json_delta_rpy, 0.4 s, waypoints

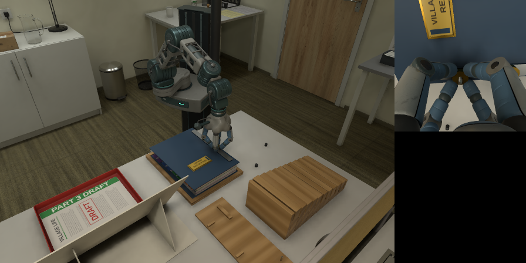R 413 426 840, 0 0 -100, -95 -32 0, 20, tips 0 -20 157, 20 0 157, 0 20 157, -19 0 157. Base. Camera 1258 832 1597, -69 -41 -59, -51 86 -1

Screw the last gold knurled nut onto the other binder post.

{"arm": {"position": {"x": 0.0, "y": 0.3, "z": 0.2}, "rotation": {"roll": 0.0, "pitch": 0.0, "yaw": -52.9}, "grip": 0.02, "thumb": {"thumb_x": 0.0, "thumb_y": 13.6, "thumb_z": -7.5}, "index": {"index_x": -20.8, "index_y": 0.0, "index_z": -11.4}, "middle": {"middle_x": 0.0, "middle_y": -23.0, "middle_z": -12.7}, "ring": {"ring_x": 23.2, "ring_y": 0.0, "ring_z": -12.7}}}
